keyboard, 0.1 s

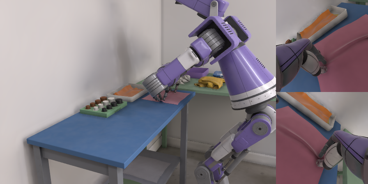R 216 470 1667, 0 100 0, -90 0 44, 4, tips 15 28 123, 17 49 123, 6 44 68, -10 40 60. L 130 469 1496, 0 100 0, 90 0 -44, 17, tips 15 -32 124, 21 -52 126, 4 -75 125, -13 -52 122. Base. Camera 484, -1 27 96, 100 2 0

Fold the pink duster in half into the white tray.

R> x4 index 0 -2 -1 middle 0 0 -1 ring 0 1 -1 L> x15 thumb 0 -2 -1 index 0 1 -1
